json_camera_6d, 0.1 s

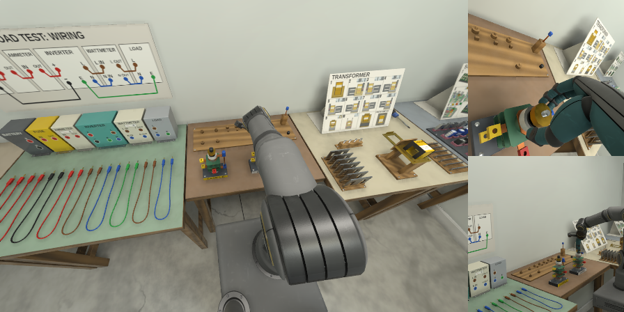R 128 -43 628, -1 63 78, 72 -54 44, 36, tips 13 15 104, 20 64 105, 5 64 105. Base. Head -10 52. Camera 613, 0 -62 -79
{"arm": {"position": [0.128, -0.043, 0.628], "rotation": [-0.697, -0.559, 0.450, 0.718, -0.538, 0.442], "gripper": 0.036, "thumb": [0.013, 0.015, 0.104], "index": [0.020, 0.064, 0.105], "middle": [0.005, 0.064, 0.105]}, "base": [0.000, 0.000, 0.000], "head": [-0.173, 0.909]}

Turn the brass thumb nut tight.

{"arm": {"position": [0.129, -0.045, 0.626], "rotation": [-0.982, -0.147, 0.118, 0.188, -0.774, 0.605], "gripper": 0.037, "thumb": [0.013, 0.015, 0.104], "index": [0.020, 0.064, 0.105], "middle": [0.005, 0.064, 0.105]}, "base": [0.000, 0.000, 0.000], "head": [-0.174, 0.909]}
